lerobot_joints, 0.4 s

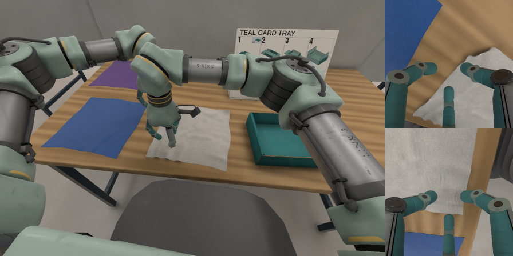R joints 95 -7 -86 90 -123 115 85, 395 138 880, -1 0 -100, -90 44 0, 41, tips 0 -29 146, 25 14 147, -25 14 147. L joints 100 38 -101 86 -115 104 -9, 560 237 861, 0 0 -100, 92 -39 0, 42, tips 0 29 147, 25 -15 147, -25 -15 146. Torso joints 243. Base. Head 9 49. Camera 104 14 1276, 65 10 -75, 15 -99 0
{"right_j1.pos": 94.6, "right_j2.pos": -7.2, "right_j3.pos": -85.9, "right_j4.pos": 90.0, "right_j5.pos": -123.4, "right_j6.pos": 114.8, "right_j7.pos": 85.4, "right_grip.pos": 29, "right_thumb_x.pos": 0.0, "right_thumb_y.pos": -28.8, "right_thumb_z.pos": 146.4, "right_index_x.pos": 24.5, "right_index_y.pos": 14.2, "right_index_z.pos": 146.9, "right_middle_x.pos": -24.9, "right_middle_y.pos": 14.5, "right_middle_z.pos": 146.7, "left_j1.pos": 99.9, "left_j2.pos": 37.8, "left_j3.pos": -100.6, "left_j4.pos": 85.7, "left_j5.pos": -114.7, "left_j6.pos": 104.0, "left_j7.pos": -8.8, "left_grip.pos": 29, "left_thumb_x.pos": 0.0, "left_thumb_y.pos": 28.7, "left_thumb_z.pos": 146.7, "left_index_x.pos": 24.9, "left_index_y.pos": -14.6, "left_index_z.pos": 146.9, "left_middle_x.pos": -25.0, "left_middle_y.pos": -14.6, "left_middle_z.pos": 146.4, "t1.pos": 242.8, "forward.pos": 0.0, "left.pos": 0.0, "turn_left.pos": 0.0, "pan.pos": 8.6, "tilt.pos": 48.7}

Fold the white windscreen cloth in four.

{"right_j1.pos": 90.8, "right_j2.pos": -17.6, "right_j3.pos": -88.3, "right_j4.pos": 76.0, "right_j5.pos": -126.0, "right_j6.pos": 111.5, "right_j7.pos": 88.5, "right_grip.pos": 29, "right_thumb_x.pos": 0.0, "right_thumb_y.pos": -28.7, "right_thumb_z.pos": 146.8, "right_index_x.pos": 24.9, "right_index_y.pos": 14.3, "right_index_z.pos": 147.0, "right_middle_x.pos": -25.1, "right_middle_y.pos": 14.4, "right_middle_z.pos": 146.9, "left_j1.pos": 97.3, "left_j2.pos": 35.7, "left_j3.pos": -100.7, "left_j4.pos": 84.9, "left_j5.pos": -115.0, "left_j6.pos": 101.3, "left_j7.pos": -10.5, "left_grip.pos": 29, "left_thumb_x.pos": 0.0, "left_thumb_y.pos": 28.9, "left_thumb_z.pos": 146.8, "left_index_x.pos": 24.9, "left_index_y.pos": -14.2, "left_index_z.pos": 147.2, "left_middle_x.pos": -25.0, "left_middle_y.pos": -14.8, "left_middle_z.pos": 147.2, "t1.pos": 242.8, "forward.pos": 0.0, "left.pos": -0.1, "turn_left.pos": 0.0, "pan.pos": 8.7, "tilt.pos": 48.7}
